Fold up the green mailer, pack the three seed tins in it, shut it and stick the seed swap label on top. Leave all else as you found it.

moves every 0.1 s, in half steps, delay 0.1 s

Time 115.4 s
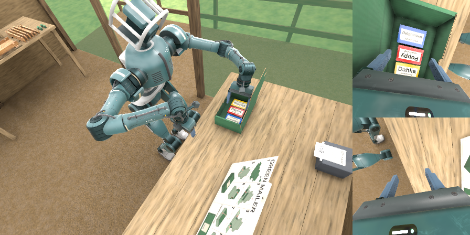C553 R485693366507599509576500434064e406638346 L553713416482594471415500552099e546683503

R616478504512514488500 L512448542494494504460
R616478504514514488500 L519476582487488505460
R615478506513514490500e586496524 L524490602483484508462
R615478506511514490500e587494531 L526490601483484508500
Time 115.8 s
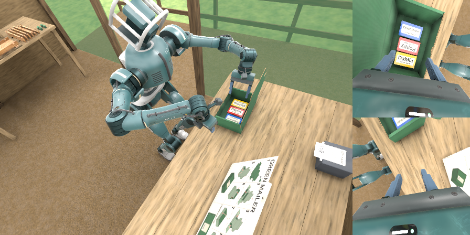C553 R510688367516597517568502427050e425637349 L555703428482591463411501546075e548681512

R614480503512516488500 L541486587485484509500
R615480502514516488500 L559480576485484509500e486488579
R615480502513514490500 L574476565483486508500
R608480503510514491500 L582472562483484508500
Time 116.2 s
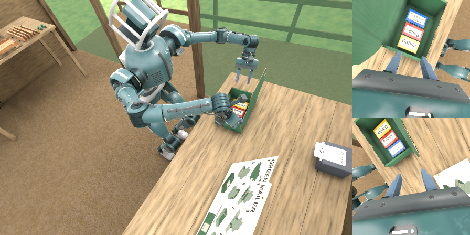C553 R535683367524594523560504420050e444637357 L566699446482585450406500535050e545681535

R568488503505508493500 L586472559485484509500
R522496499502504496500 L583472551486484507500
L572472520484484506500
L564476484484484506500
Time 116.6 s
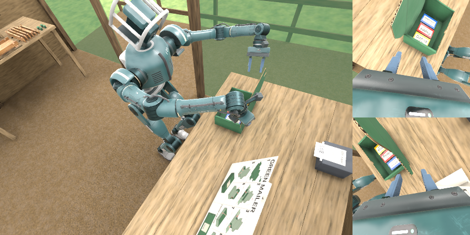C553 R547681367529592525556505417050e457640365 L584693458484577438403498524050e544679541

L554484441484484506500
L543486416484484506500
L523492438
L508498475497496501500
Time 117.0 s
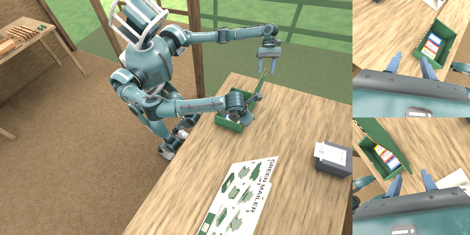C553 R547681367529592525556505417050e457640365 L595689446487568428401495514050e547679531

hold
hold
L498500499
hold
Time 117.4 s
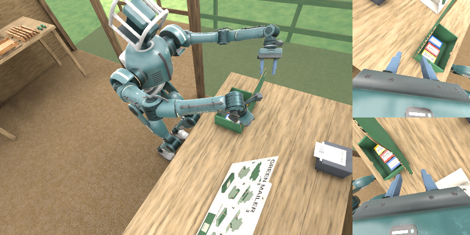C553 R547681367529592525556505417050e457640365 L595689445487568428401495513050e547679528

R502512505 L495508491
R504532511 L487522475
R507548514e500514496 L480532461500502500500
R507552514500502500500 L478534460
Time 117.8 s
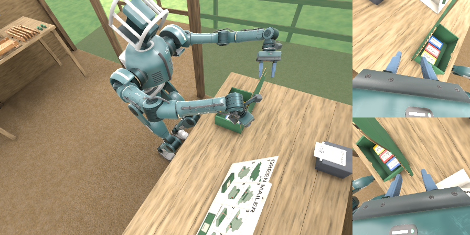C553 R547685369529592525556505417050e457641365 L593692441487568428401495513050e547680527

R503538514500502500460 L480526472500502500460
R495518511500500500460 L481512489500500500460e498504510
R489502510500500500460 L484502502500500500460
R486498512500500500464 L486498507500500500461
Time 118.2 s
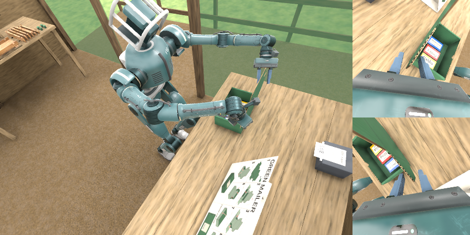C553 R547692372529592525556505417031e457644363 L589696436487568428401495514035e546683526

R486498512 L484500506
R489498510 L484500506
R490498513500514500500 L485498504501486498500
R487498514499540502500e474470491 L484500506503462497500
